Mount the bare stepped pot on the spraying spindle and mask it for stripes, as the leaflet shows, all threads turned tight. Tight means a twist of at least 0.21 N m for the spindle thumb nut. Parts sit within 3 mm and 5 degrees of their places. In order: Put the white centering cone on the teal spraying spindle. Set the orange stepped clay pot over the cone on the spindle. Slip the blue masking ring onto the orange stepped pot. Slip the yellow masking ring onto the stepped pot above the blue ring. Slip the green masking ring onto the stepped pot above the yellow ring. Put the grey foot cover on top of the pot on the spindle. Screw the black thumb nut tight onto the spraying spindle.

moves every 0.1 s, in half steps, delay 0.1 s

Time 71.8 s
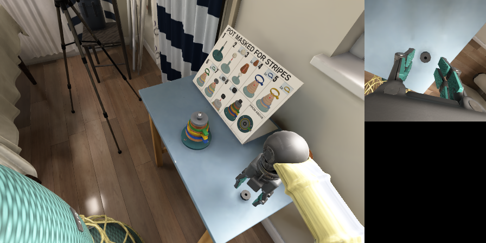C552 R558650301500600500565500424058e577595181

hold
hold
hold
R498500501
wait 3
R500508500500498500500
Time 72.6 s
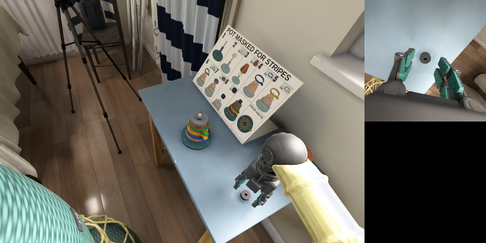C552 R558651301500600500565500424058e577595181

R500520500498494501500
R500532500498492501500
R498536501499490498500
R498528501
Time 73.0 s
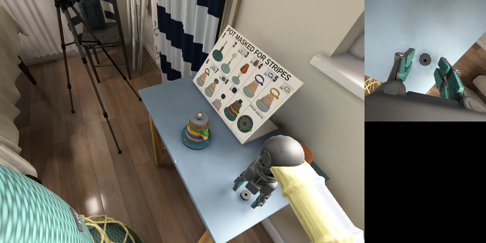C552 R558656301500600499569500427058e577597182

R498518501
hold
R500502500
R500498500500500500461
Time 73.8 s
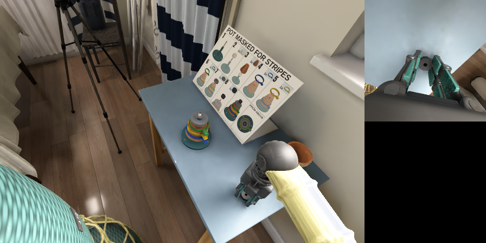C552 R558659301500600499570499429028e577598182

hold
R498494501
R498482501
R496458506500498500500e501488506
R490438516500496500500e503484516
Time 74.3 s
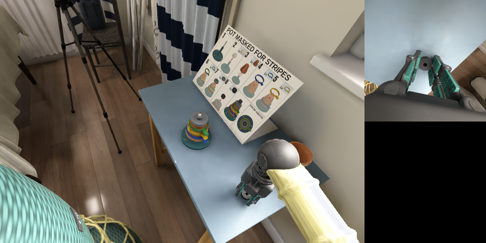C552 R557655301500600500570500429028e577596182

R478424539500488500500
R464418560500476500500
R453428579500468500500
R444442589500466500500e510472603
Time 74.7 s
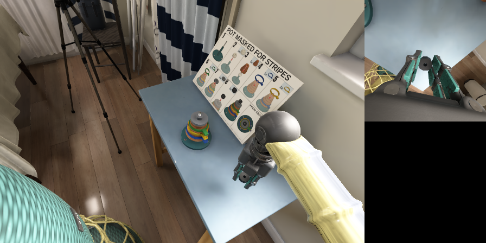C552 R551640311501600500579500439028e578590191

R443450592501466502500e505476608
R441452593501464502500e500476610
R441452593500464500500
R443452592502466499500
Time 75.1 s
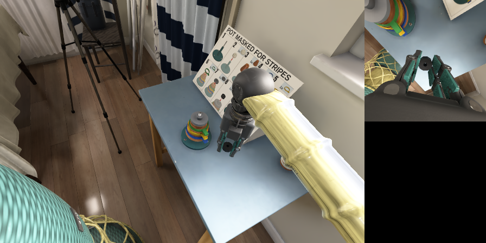C552 R536627333500600499594500465028e578582221

R443450592503466501500
R442452590503466501500e479480604
R447466586502474499500
R454480574502482499500
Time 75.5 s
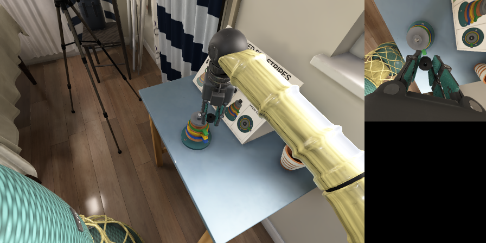C552 R524617353500600500599500489028e573577244

R471504546500490500500
R487522519
R499524503
R502514499
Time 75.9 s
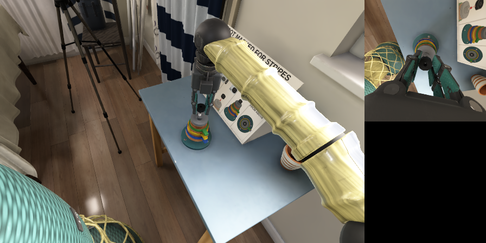C552 R519620359500600499600500493028e571577251

hold
hold
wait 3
R500502500
R500506500
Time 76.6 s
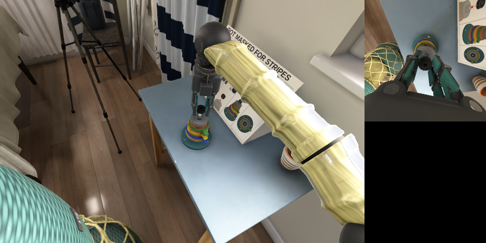C552 R520621359500600500600500493028e572578251

R500508500
R500510500
R499510498
R499508498
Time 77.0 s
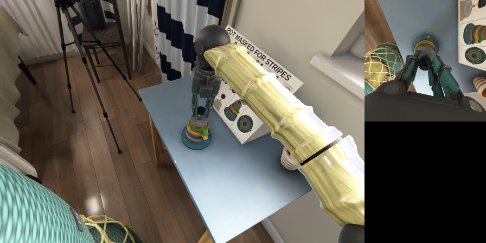C552 R520623359500600500600500493028e572578251

R500510500
R500514500500500500500
R500512500
R499508498
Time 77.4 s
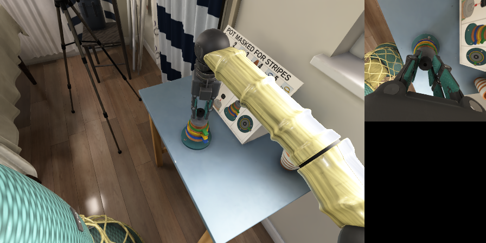C552 R520625359499600500600501493028e572580250

R500510500
R500514500
R500500500500500500500
hold
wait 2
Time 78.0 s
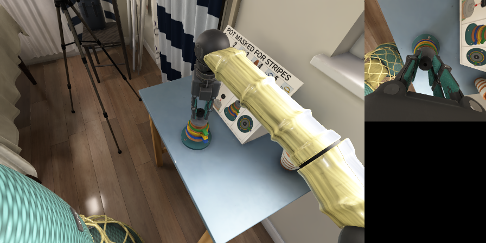C552 R520625359499600500600501493028e572580250

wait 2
R499500498499528498500
R499500498499558498500
R501500497499580498500
R502500499499596498500e497484499
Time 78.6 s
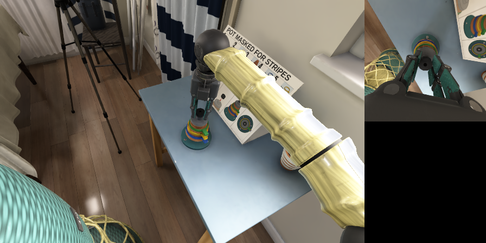C552 R520625359500600501593501464028e572577250

R502500499497602499500
R500500500497602499500
R500500500497602499500
R501500497497602497500e495476498
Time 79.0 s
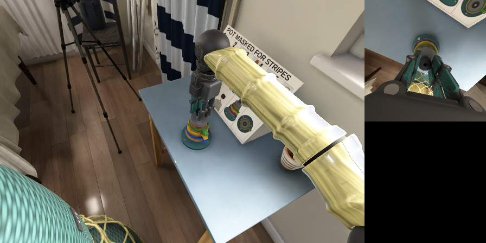C552 R520625359499600501551501414028e571574249

R501500497497604497500
R501500497497604499500
R501500497497602499500e494478501
R501500497496602500500
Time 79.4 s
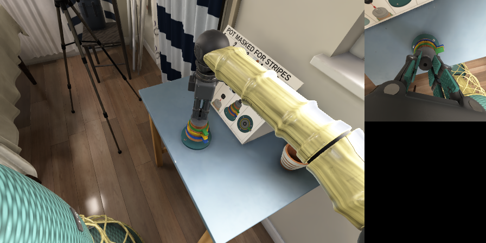C552 R520625359500600502475501403028e570568248

R501500497496602500500
R499500498496602500500
R499500498497602499500
R501500497497602499500e491474500
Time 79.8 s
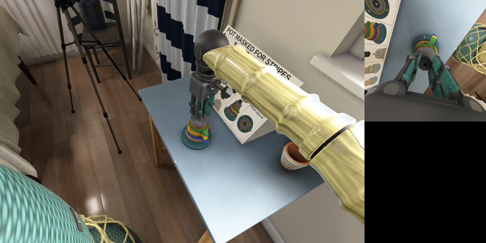C552 R520625359500600501414501448028e568562248

R501500497498602501500
R501500497498602501500
R499500498498604501500
R499500498498604501500
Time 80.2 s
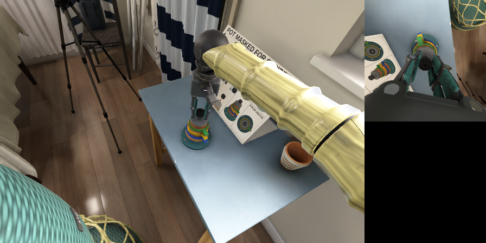C552 R520625359500600501403500523028e566555248

R499500498498602501500e486470502
R499500498498602501500
R499500498498602501500
R499500498498602501500
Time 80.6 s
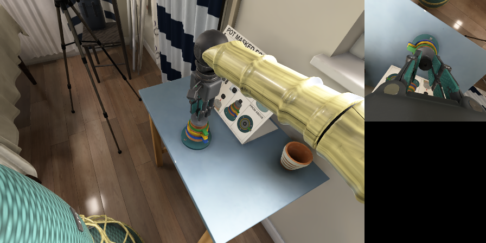C552 R520625359500600501448499585028e563548248

R499500498498602501500e480464505
R499500498498602501500
R499500498497602499500
R499500498496600500500
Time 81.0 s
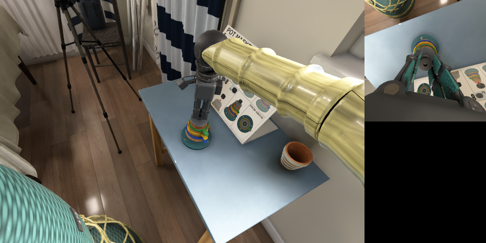C552 R520625359500600501523499597028e558539248

R497500499498586501500e477466506
R497500499498568501500
R499500498498540501500
hold
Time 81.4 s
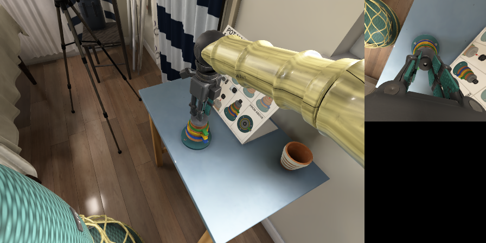C552 R520625359500600501580499561028e552530248

hold
R497500499498498501513
R497500499498490501500
R500500500498466501500
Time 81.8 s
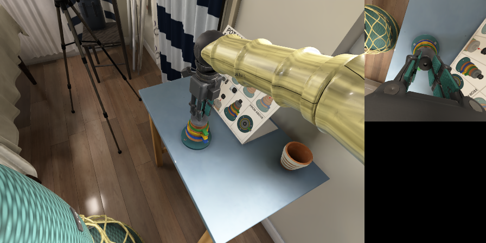C552 R520625359500600501581499559031e552530249

R501500502498440501500
R500500500500418500500
R498500501501402502500e529546496
R500500500500396500500
